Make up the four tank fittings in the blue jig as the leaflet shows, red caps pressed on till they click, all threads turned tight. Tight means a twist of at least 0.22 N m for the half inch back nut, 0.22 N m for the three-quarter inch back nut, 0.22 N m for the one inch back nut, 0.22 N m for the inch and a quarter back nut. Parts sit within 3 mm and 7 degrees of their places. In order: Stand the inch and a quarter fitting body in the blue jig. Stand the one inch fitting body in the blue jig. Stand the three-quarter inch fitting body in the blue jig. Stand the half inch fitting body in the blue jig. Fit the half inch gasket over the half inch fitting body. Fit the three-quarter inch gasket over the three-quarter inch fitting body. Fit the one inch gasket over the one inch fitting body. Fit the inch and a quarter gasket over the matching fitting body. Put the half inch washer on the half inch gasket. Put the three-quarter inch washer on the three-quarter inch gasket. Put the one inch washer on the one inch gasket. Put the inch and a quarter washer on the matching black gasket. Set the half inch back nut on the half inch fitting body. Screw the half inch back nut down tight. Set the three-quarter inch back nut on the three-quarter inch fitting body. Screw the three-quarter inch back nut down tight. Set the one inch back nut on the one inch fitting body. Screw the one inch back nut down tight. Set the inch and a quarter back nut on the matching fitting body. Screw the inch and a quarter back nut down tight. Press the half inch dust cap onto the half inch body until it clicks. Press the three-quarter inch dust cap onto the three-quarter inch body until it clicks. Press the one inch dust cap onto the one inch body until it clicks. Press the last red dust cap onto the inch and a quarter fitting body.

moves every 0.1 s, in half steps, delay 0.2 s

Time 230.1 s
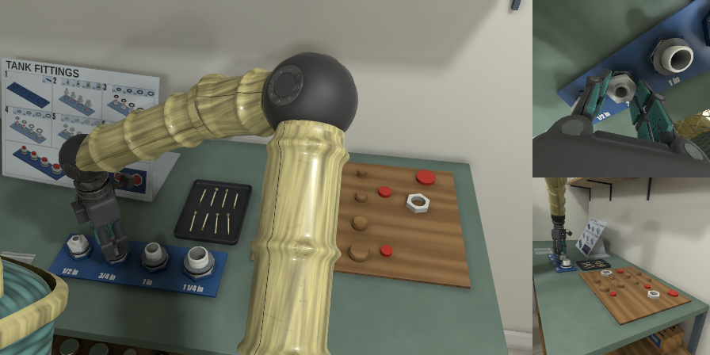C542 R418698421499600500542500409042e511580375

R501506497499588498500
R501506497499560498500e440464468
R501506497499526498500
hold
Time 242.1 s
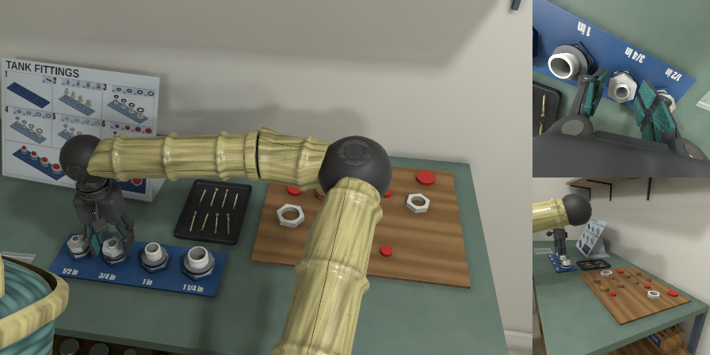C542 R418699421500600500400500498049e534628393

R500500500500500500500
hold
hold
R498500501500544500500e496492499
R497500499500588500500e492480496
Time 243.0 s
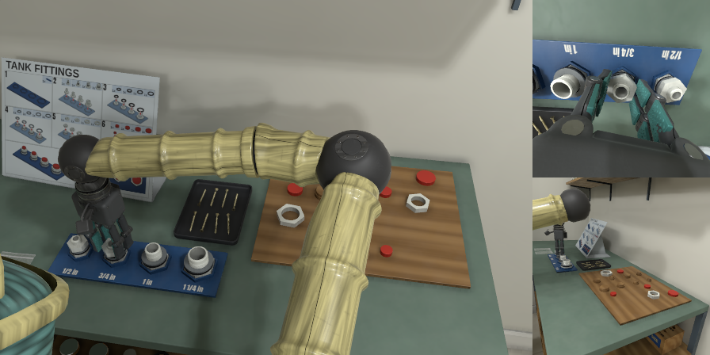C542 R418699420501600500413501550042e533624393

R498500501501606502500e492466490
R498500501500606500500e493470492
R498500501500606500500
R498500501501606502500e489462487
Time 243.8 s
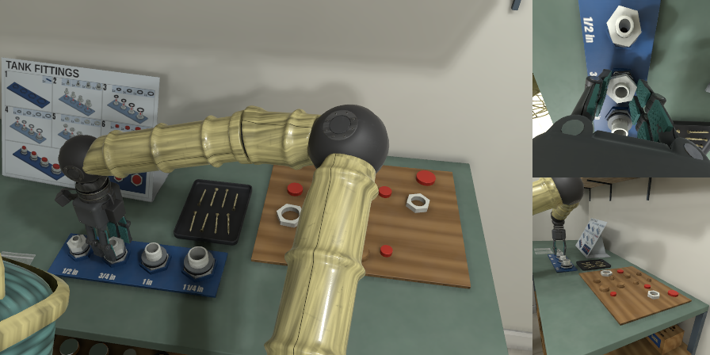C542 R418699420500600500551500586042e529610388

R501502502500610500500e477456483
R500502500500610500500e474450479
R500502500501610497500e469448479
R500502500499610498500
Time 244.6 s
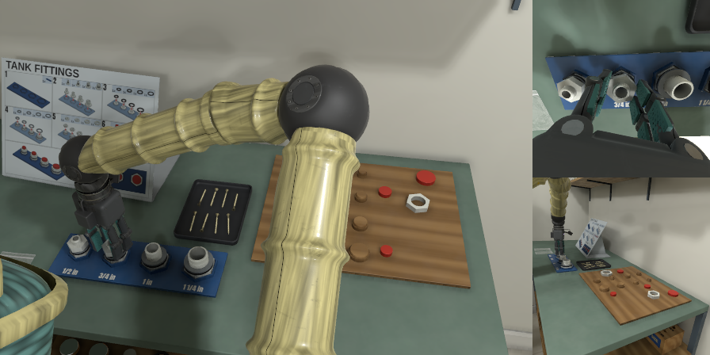C542 R418699420499600500581501442042e518589380

R502504499499616498500e443446463
R502504499499612498500e438448462
R501504497499606498500e436452461
R501504497499590498500
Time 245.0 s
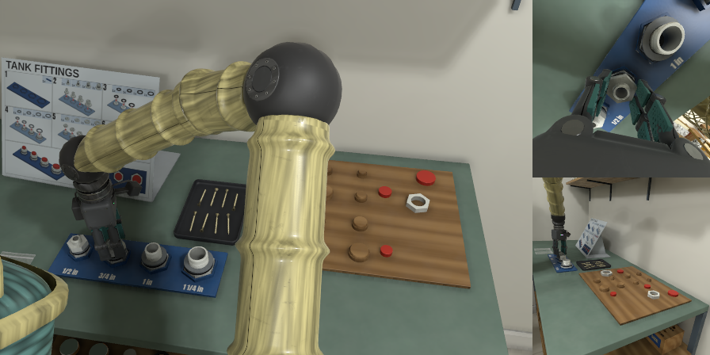C542 R418698421499600500509500400042e507577372

R501504497499552498500e450470473
hold
hold
hold
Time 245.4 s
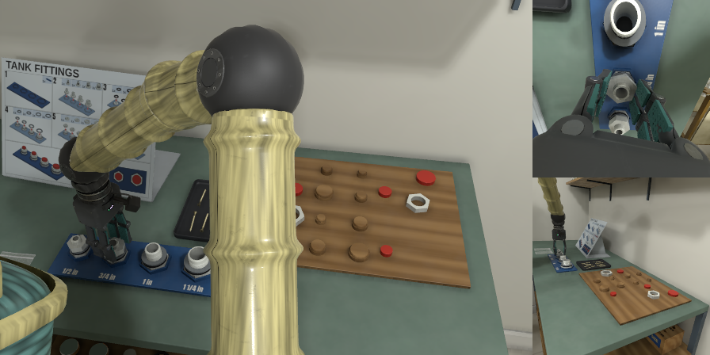C542 R418698421500600501458500409042e495568365

R500500500500500500500
hold
hold
hold
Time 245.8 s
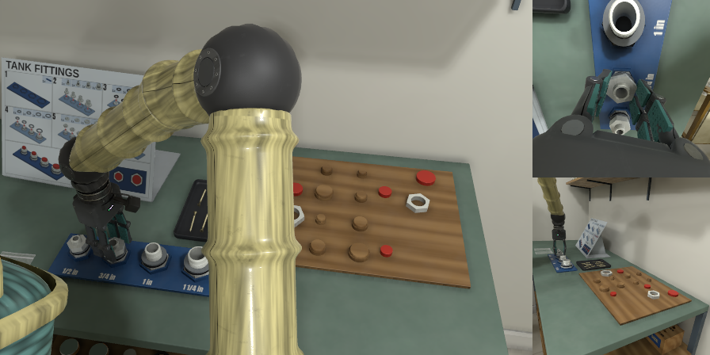C542 R418698421499600501457500410042e495567364

R500500500500500500513
hold
hold
hold
R500500500500490500500
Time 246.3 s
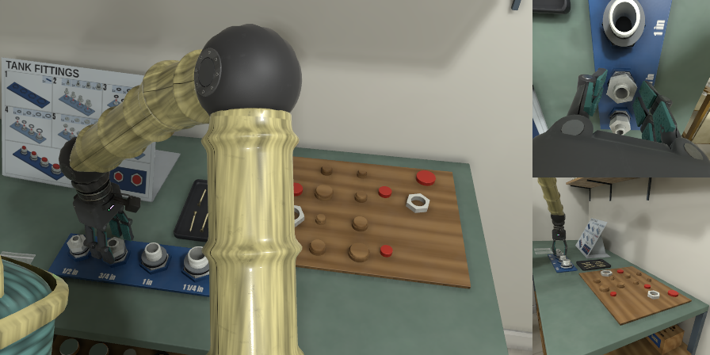C542 R418698421499600500457500410055e495567364

R501500497499452498500e528520520
R501502497499412498500
R502502499500392500500e563550542
R500500500500388500500e567556542
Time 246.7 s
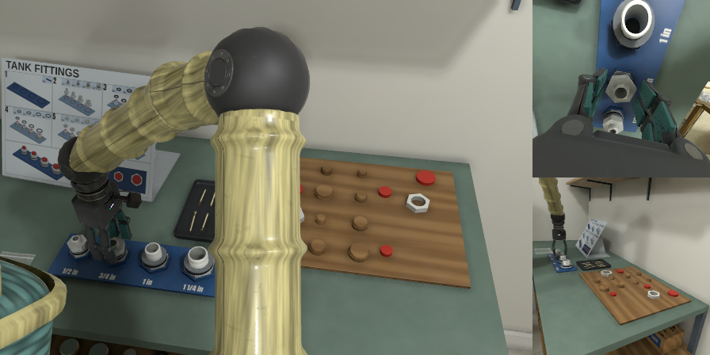C542 R418699420500600500480500402055e497569366

R500500500500388500500
R498500501498390501500e553556537
R497500499500390500500e550560536
R500500500500390500500
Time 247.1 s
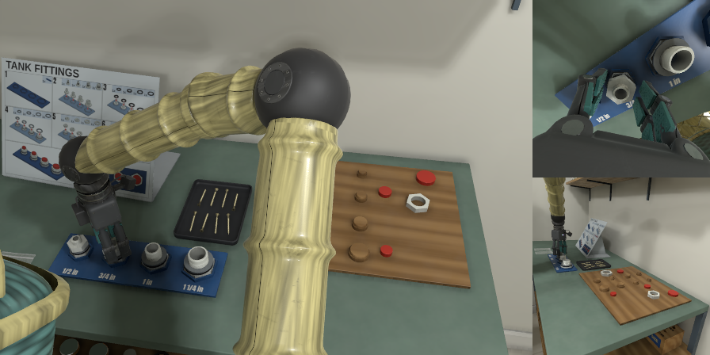C542 R418699421500600500560500420055e510580374

R500500500500388500500e540556529
R498498501500388500500
R500500500500392500500e531552523
R500500500500394500500e527552522
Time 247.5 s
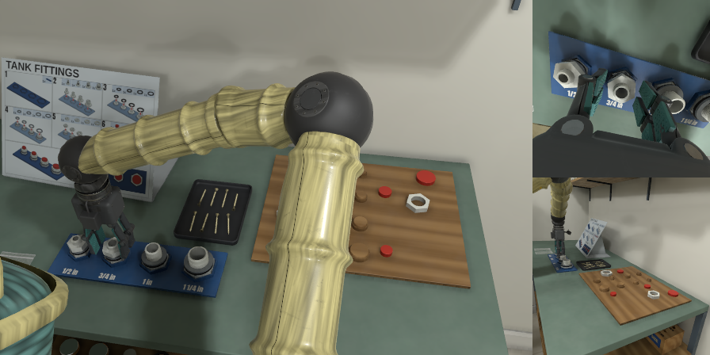C542 R418699420500600500600500491055e520592381

R500500500500394500500e526550521
R500500500500394500500
R499502498500394500500e516542516
R497500499500394500500e516544516
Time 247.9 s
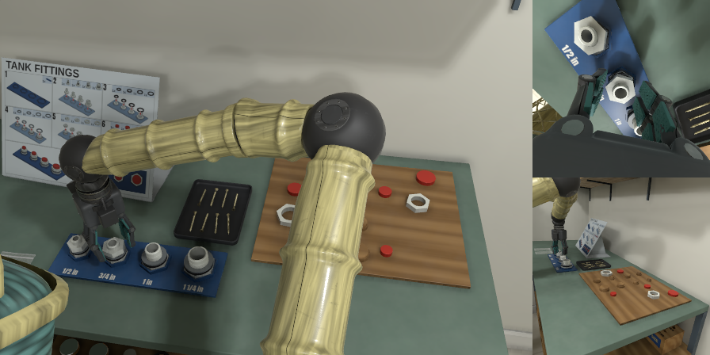C542 R418699421500600500576500565055e526603386

R500500500502394499500e513542514
R500500500502394499500e513538513
R500500500500394500500e513540513
R500500500499394498500e510538511
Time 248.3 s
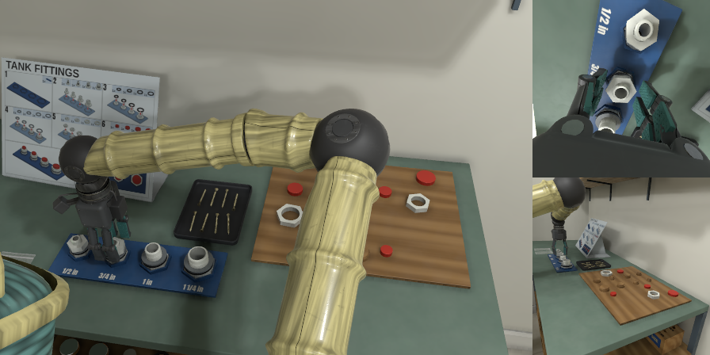C542 R418699421500600500506500600055e530612389

R500500500500418500482
R498500501500460500500
hold
hold
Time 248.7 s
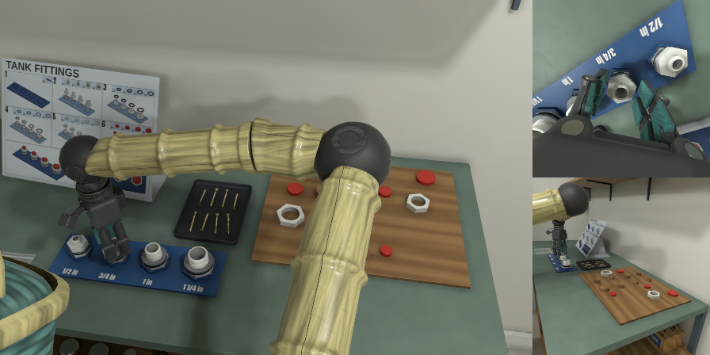C542 R418699421500600500443500582042e532619391

R500500500
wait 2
R500500500500544500500e497488497
R500502500500590500500e494476494
R499502498500606500500
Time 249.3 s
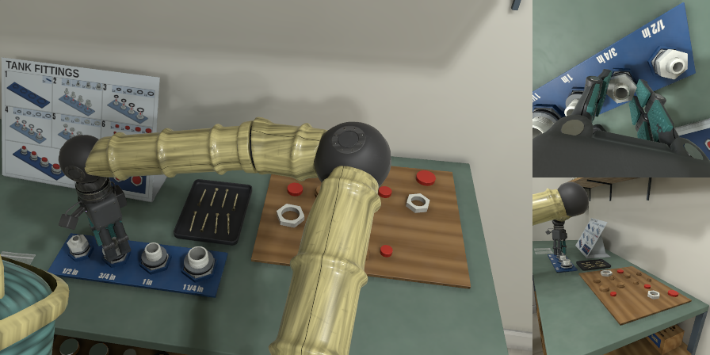C542 R418699421500600500442500582042e532619391

R499502498500606500500e485460488
R500502500500606500500e488466489
R500502500500606500500
R500502500500606500500e483460487
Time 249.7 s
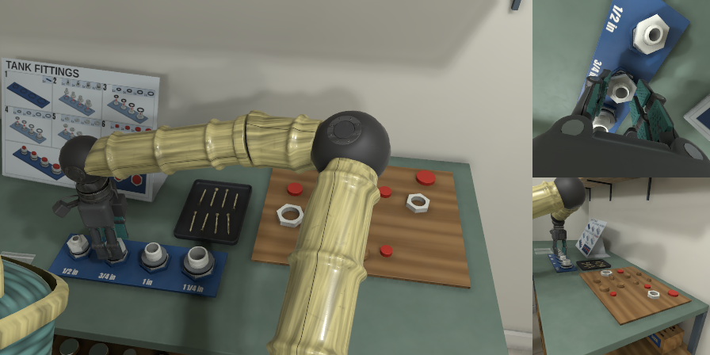C542 R418699420500600500511500599042e530612389

R500502500500606500500
R500502500500606500500e480460484
R500502500500606500500
R500502500500608500500e473456482
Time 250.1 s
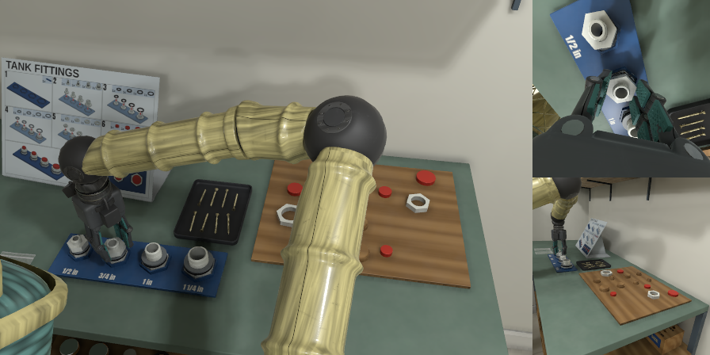C542 R418699420500600500579500562042e527603386

R500502500500610500500
R500504500500610500500e466450476
R500504500499610498500e462450475
R500504500499612498500e457448473
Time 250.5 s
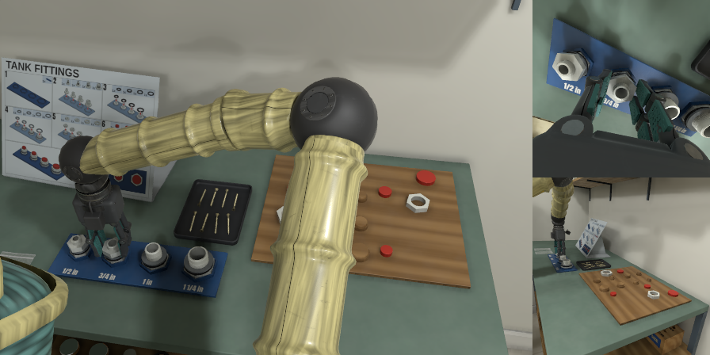C542 R418699420500600500599500485042e521593382

R502504499499612498500e454446469
R502504499499612498500e448446467
R502504499499612498500e441444463
R501504497499612498500e434446461
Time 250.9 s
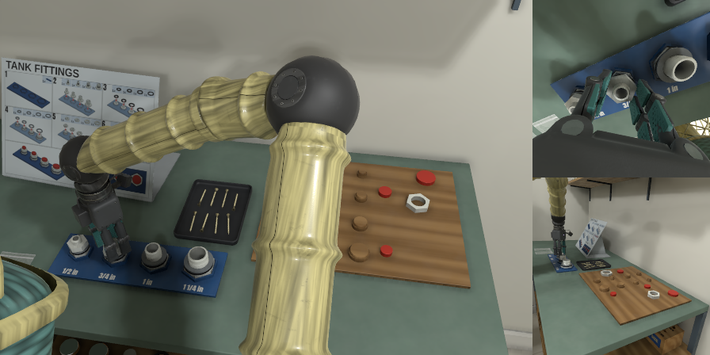C542 R418699421499600500556500417042e513582376

R501504497501612497500
R501506497499586496500
R501504497499542496500
hold
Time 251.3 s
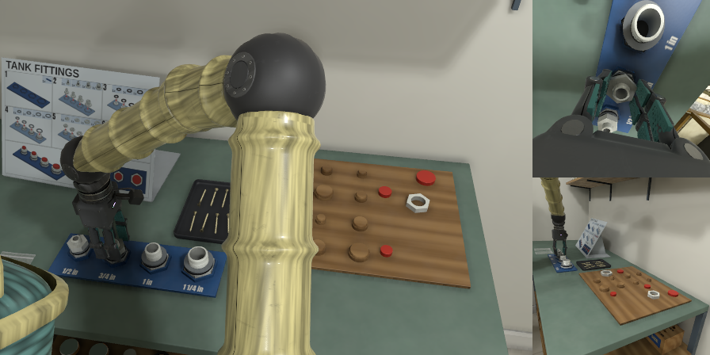C542 R418699421499600500475500403042e500570367

hold
R500500500500500500500
hold
hold
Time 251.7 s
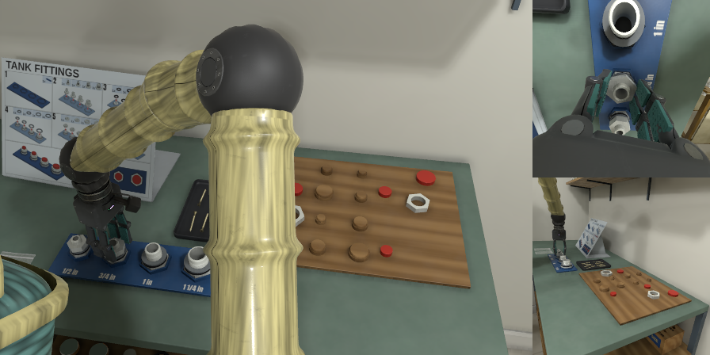C542 R418699421499600500457500410042e495568365

hold
R500500500500500500513
hold
hold
hold
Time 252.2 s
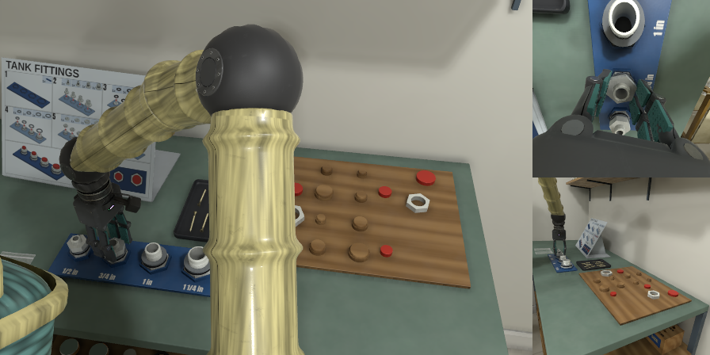C542 R418699421499600500457500410043e495568365

R499500498500496500500
R499502498499460498500
R501502497499416498500e547536532
R502502499500394500500e566550543
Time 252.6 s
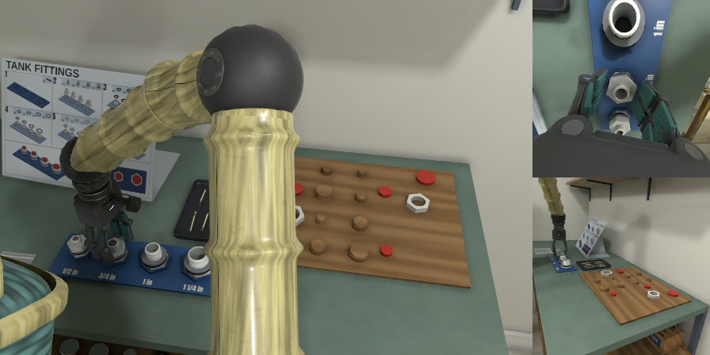C542 R418699421499600500458500409055e495568365

R503502501501390502500e567554540
R500500500500390500500e560554539
R497500499500388500500
R498500501500388500500e548556534
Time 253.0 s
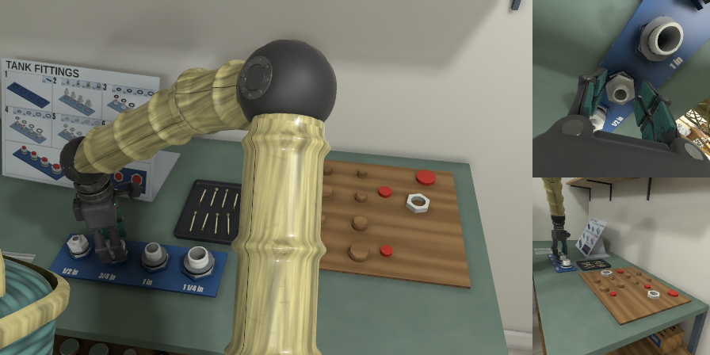C542 R418699421500600500528500404055e507577372

R500500500500390500500
R500500500500390500500e540556529
R498498501500388500500
R498500501500390500500e532554525
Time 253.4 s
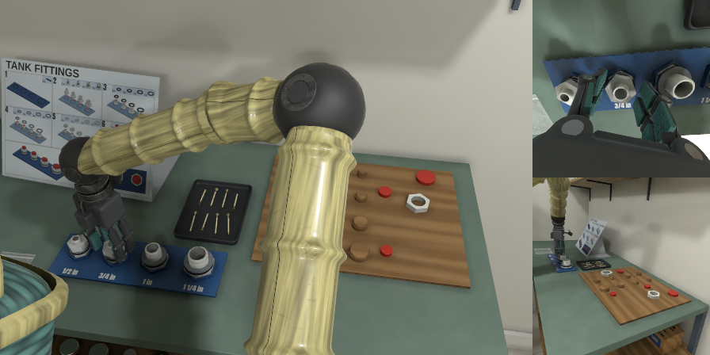C542 R418699421500600500590500456055e518589379

R500500500500394500500
R499500498500394500500e525548519
R500498500500394500500e524550519
R500500500500394500500
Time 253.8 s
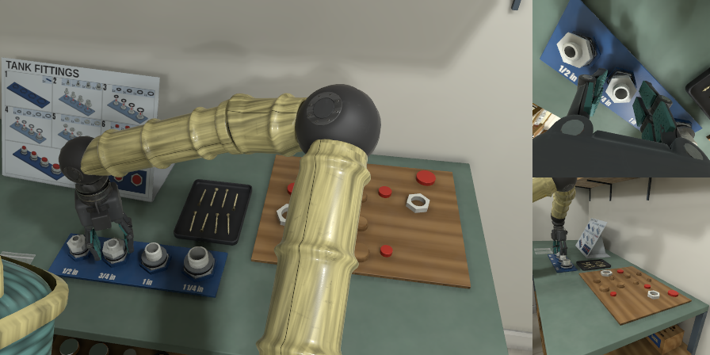C542 R418699421500600500593500536055e525600385

R500502500500394500500e515538514
R497500499500394500500e516544516
R498500501500394500500e513544514
R501500502502394499500e510538511
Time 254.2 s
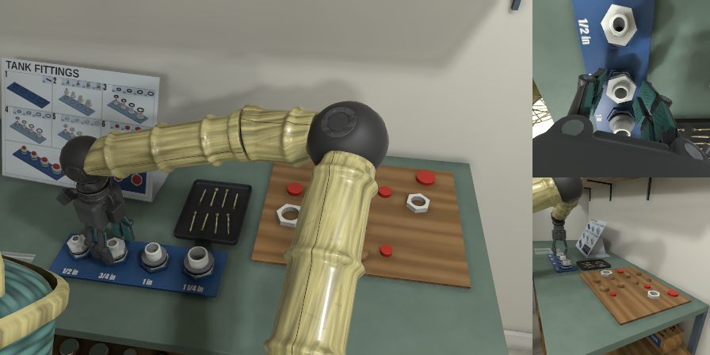C542 R418699421500600500539500592055e529609388

R499500498502394499500e512538511
R499500498500412500482
R500502500499452498500
hold
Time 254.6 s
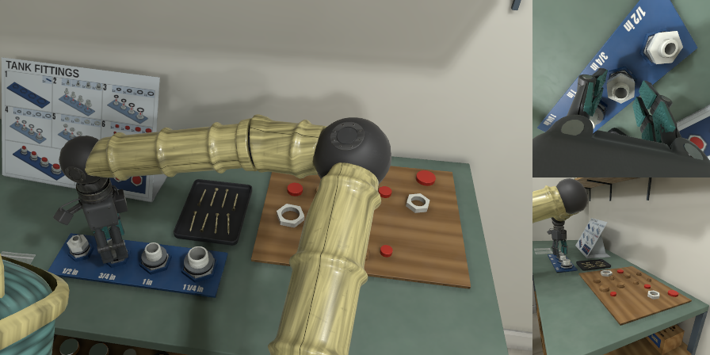C542 R418699421500600500461500592055e532618391

R499500498500498500500
hold
hold
hold
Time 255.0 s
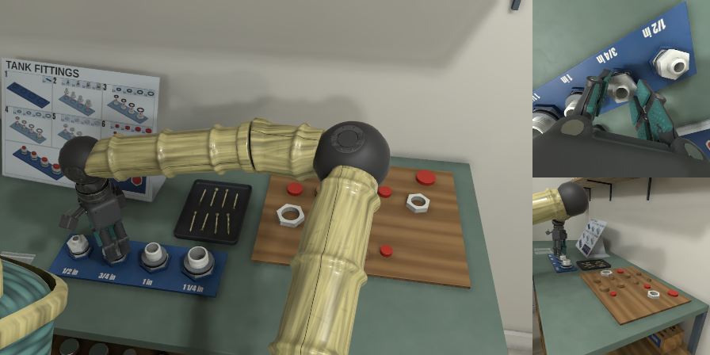C542 R418699421500600500442500582042e532619391

R498500501500546500500e497490497
R498500501500590500500
R497500499500604500500e489466491
R497500499500606500500
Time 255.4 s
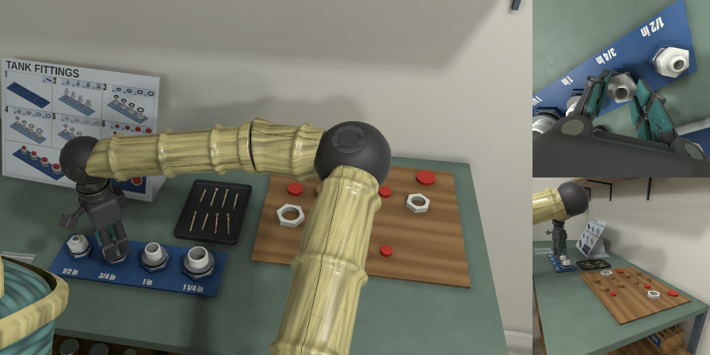C542 R418699421500600500454500589042e532619391

R498500501501606502500e488466489
R498500501500606500500
R498500501500606500500e485460486
R498500501500606500500
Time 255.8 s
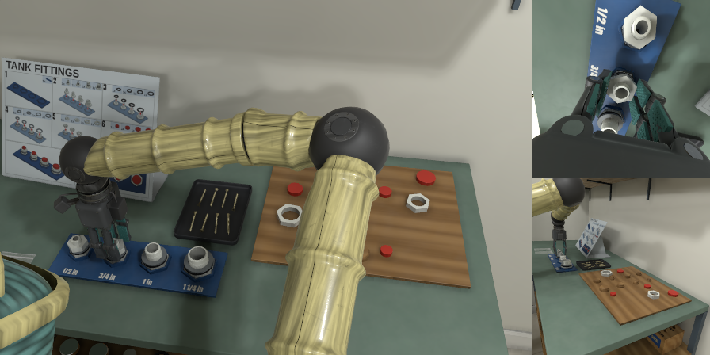C542 R418699420500600500530500595042e529610389

R498502501501606502500e481458483
R498502501500606500500e479458482
R498502501500606500500e476456481
R498502501500608500500e474454479
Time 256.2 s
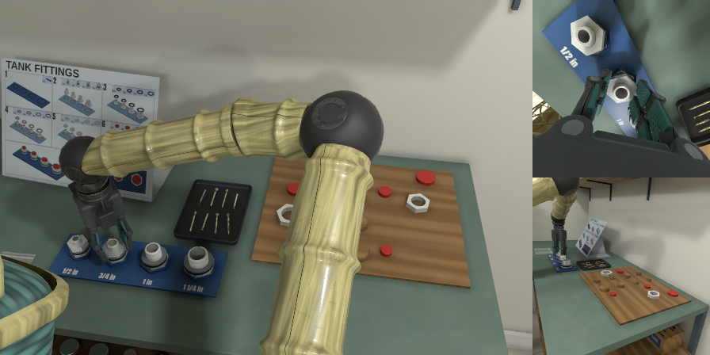C542 R418699420500600500589500545042e525601385

R501502502502608499500e469450477
R501502502502602499500
R501502502500580500500e471460478
R501502502500558500500e478474486
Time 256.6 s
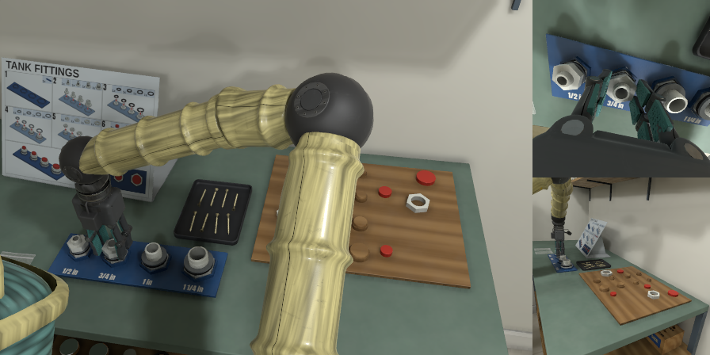C542 R418699420500600500594500467042e519591381

R501502502502548499500
R502502499501546497500e478478486
R502502499501546497500
R503502501500546500500
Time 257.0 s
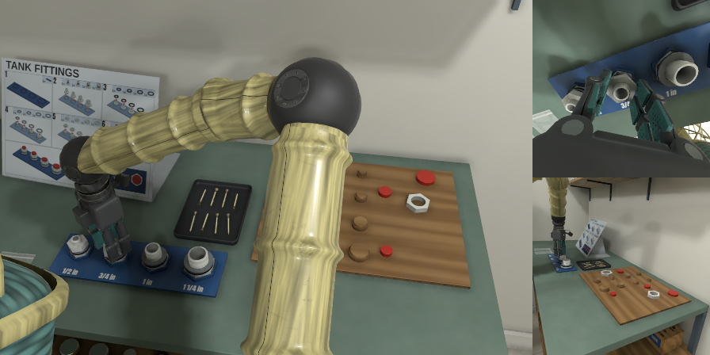C542 R418699420499600500567500426042e514584377

R502502499500546500500e476478487
R502502499499546498500
R502502499499546498500e474478486
R502502499499544498500
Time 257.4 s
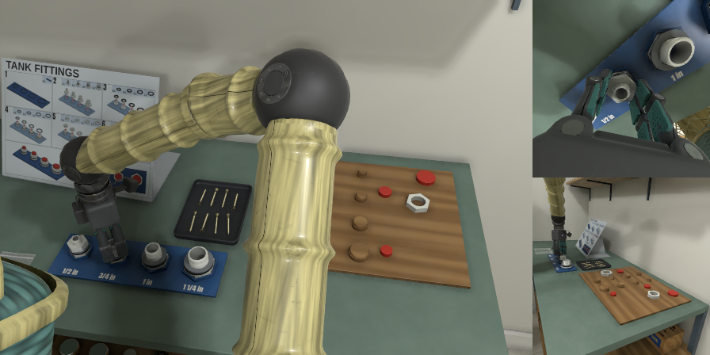C542 R418699421499600500537500407042e510579374

R500500500500498500500
hold
hold
hold
